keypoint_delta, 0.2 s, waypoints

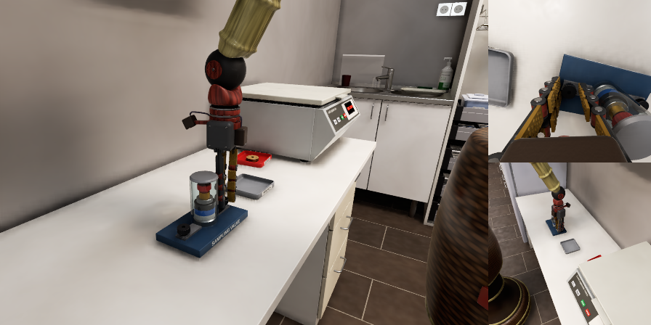R -41 312 632, -2 100 -2, -23 -3 -97, 31. Base. Camera 1112, 1 34 94, 100 -2 0

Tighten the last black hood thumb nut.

R499500501502500507499500493 B500500500
